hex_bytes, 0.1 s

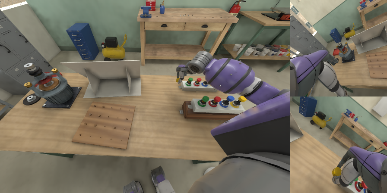R 217 433 463, 0 100 0, 1 0 100, 14, tips 15 26 124, 15 65 125, 7 45 63, -10 43 56. L -456 138 8, 0 100 0, 41 0 -91, 96, tips 15 12 123, 21 -106 124, 4 -106 125, -12 -107 122. Base. Head -24 53. Camera 567, 0 80 60, 100 0 0

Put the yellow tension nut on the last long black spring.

6E58567EA80180286CFF0800800800800800800800800800800800800800800800800800800000800800800800800800800800800800800800800800800800800
